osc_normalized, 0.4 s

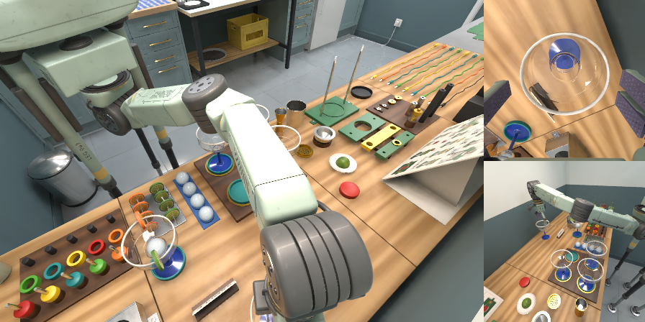R 868 -106 165, 0 0 -100, 70 -71 0, 120. Base. Camera 872 -185 605, -46 49 -74, 76 64 -5

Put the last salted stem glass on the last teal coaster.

[0.003, 0.000, -0.163, 0.000, 0.000, 0.000, -1.00, 0.000, 0.000, 0.000]
